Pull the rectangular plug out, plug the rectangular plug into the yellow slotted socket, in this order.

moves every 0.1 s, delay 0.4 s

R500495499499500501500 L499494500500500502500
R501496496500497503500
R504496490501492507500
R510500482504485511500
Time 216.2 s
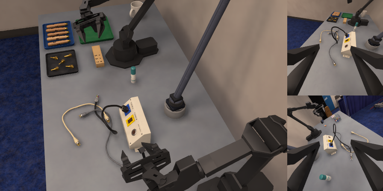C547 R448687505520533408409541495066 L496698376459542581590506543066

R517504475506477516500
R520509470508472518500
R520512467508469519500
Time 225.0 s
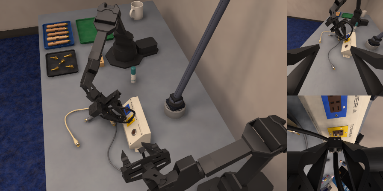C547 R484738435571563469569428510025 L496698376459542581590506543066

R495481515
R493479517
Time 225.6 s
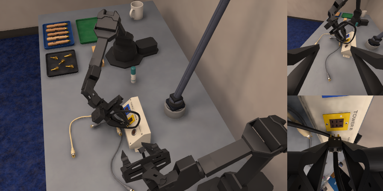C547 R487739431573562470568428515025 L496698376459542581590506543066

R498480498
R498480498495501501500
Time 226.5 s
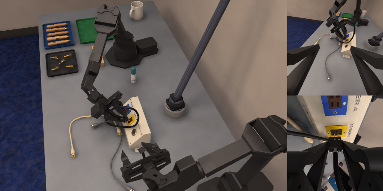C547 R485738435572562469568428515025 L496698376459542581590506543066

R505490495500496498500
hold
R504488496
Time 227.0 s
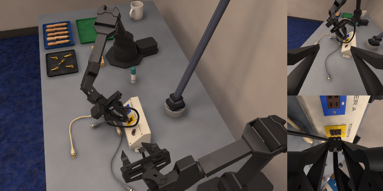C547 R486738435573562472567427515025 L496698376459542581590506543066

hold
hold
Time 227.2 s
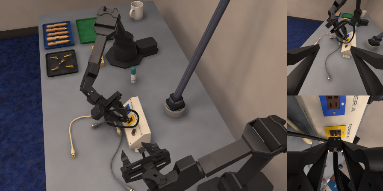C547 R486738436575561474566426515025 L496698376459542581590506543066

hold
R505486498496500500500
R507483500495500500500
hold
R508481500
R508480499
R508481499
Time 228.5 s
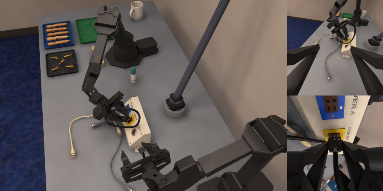C547 R487739437575561474566426515025 L496698376459542581590506543066

hold
hold
hold
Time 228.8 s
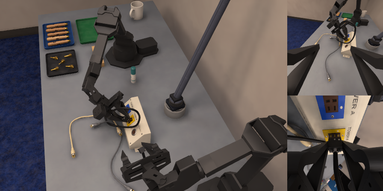C547 R487739437574561473566426515025 L496698376459542581590506543066

hold
R519493502499495500500
R509492497498497500500
R507492496
hold
R509494498499497499500
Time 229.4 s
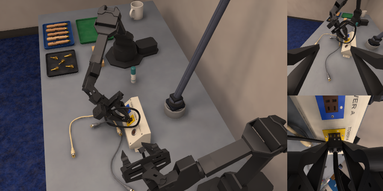C547 R487739437574561473566426515025 L496698376459542581590506543066

R513498500500497499500
R521502504501496499500
R529506507502494499500
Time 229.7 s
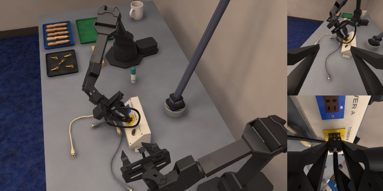C547 R487739436574561473566426515025 L496698376459542581590506543066

R531506508
R530506508
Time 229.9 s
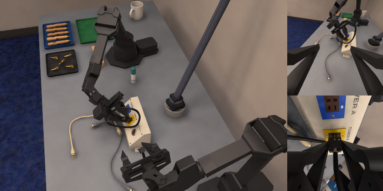C547 R488739436575561474566426515025 L496698376459542581590506543066

hold
hold
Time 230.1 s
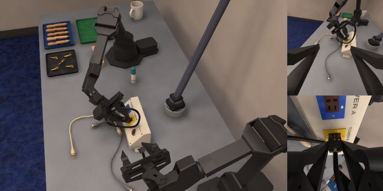C547 R488740436575561474565426515025 L496698376459542581590506543066

R548509516504488500500
R565514523505484500500
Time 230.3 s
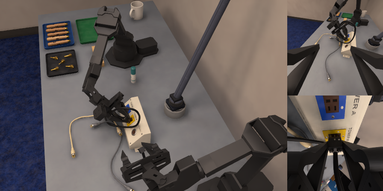C547 R488740437575561474565426515025 L496698376459542581590506543066

R572518526506482500500
R576520529507481499500
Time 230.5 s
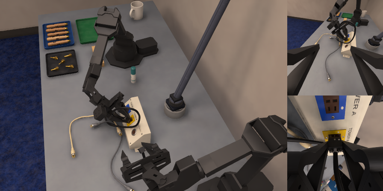C547 R488740437575561474565426515025 L496698376459542581590506543066

R577520529508481499500
hold
hold
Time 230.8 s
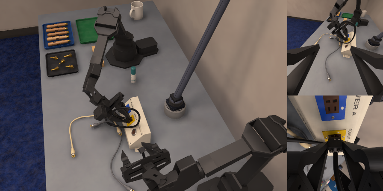C547 R488740437575561473565426515025 L496698376459542581590506543066

R499488496497500500500
hold
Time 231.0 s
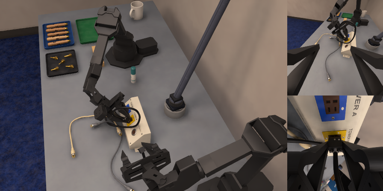C547 R489741437575561473565426515025 L496698376459542581590506543066

hold
hold
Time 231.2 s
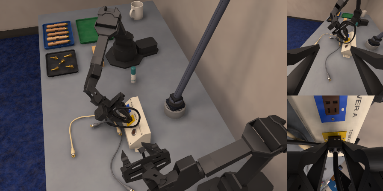C547 R489741437575561474565426515025 L496698376459542581590506543066

hold
R500483496496500500500
R500478496494501499500
R495474494493502500500
R489471491492504500500
R488470491
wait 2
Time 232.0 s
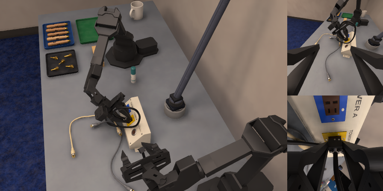C547 R489741437575561474565426515025 L496698376459542581590506543066

R494475493493502500524
R500477494494501500500
R497474497
R493472501
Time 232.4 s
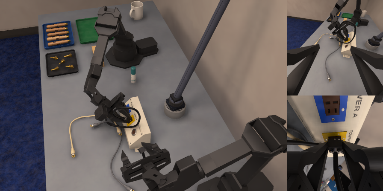C547 R489741437575560473565426515025 L496698376459542581590506543066

R483466508
R472463515
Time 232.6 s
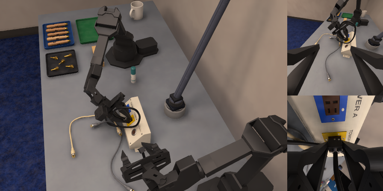C547 R489741437575560473565425515030 L496698376459542581590506543066

R464462521
R463463525
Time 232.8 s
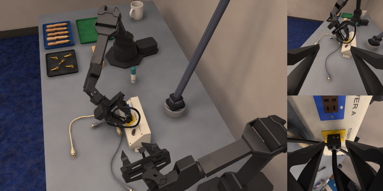C547 R489740436575560472565426515044 L496698376459542581590506543066

R466464529496500501500
R470465531
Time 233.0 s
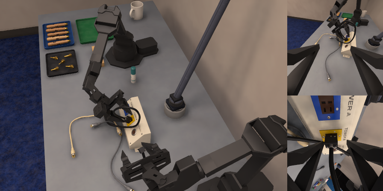C547 R488737438576559472565426517049 L496698376459542581590506543066

R474468530
R478472526
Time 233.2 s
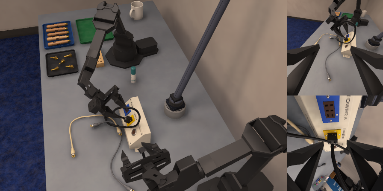C547 R482733441575559472565425516049 L496698376459542581590506543066

R485478518
hold
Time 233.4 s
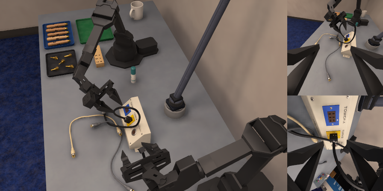C547 R478731444575559471565425516049 L496698376459542581590506543066

R497485504
hold
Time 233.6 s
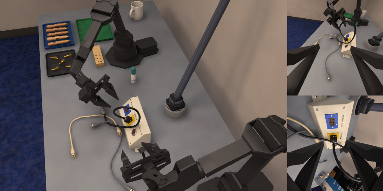C547 R473727450576559472565425517049 L496698376459542581590506543066

hold
hold
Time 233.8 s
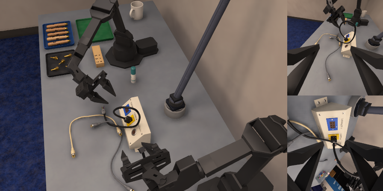C547 R471726453575559471565425517049 L496698376459542581590506543066

hold
hold
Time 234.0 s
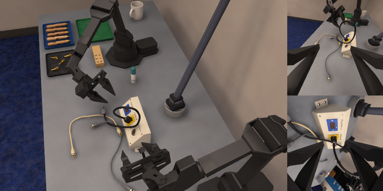C547 R470725453576559472564425517049 L496698376459542581590506543066

hold
hold
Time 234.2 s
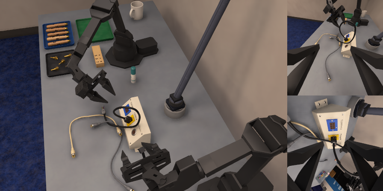C547 R470725454576559472564425517049 L496698376459542581590506543066

hold
hold
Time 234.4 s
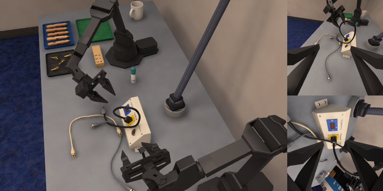C547 R470725454576559472564425517049 L496698376459542581590506543066

hold
hold
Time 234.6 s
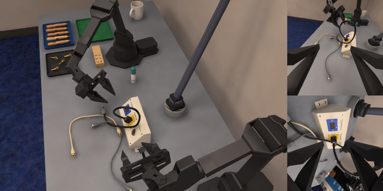C547 R470725454576559472564425517049 L496698376459542581590506543066

done
